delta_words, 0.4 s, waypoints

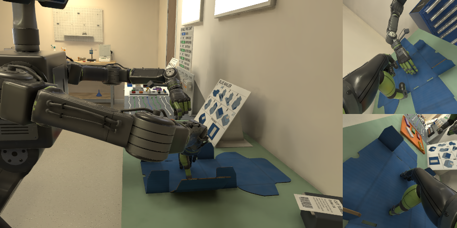R 70 459 884, 10 99 3, -14 -1 99, 96, tips 13 -10 123, 21 105 124, 4 107 124, -12 107 122, -29 105 102. L 40 312 1048, 16 95 -26, -15 29 95, 28, tips 16 -17 106, 16 -77 107, 6 -43 74, -10 -40 66, -21 -39 60. Base. Camera 473, 1 26 97, 100 -4 0

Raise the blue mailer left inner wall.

R left 2 down 15 near 5 tipnear 2 tipleft 1 close 1t502498500i500500500m501500501r500500500l500500500 L left 4 up 14 away 24 tipaway 4 tipleft 1t500500500i500499500m500500500r500500500l500500500 B500500500
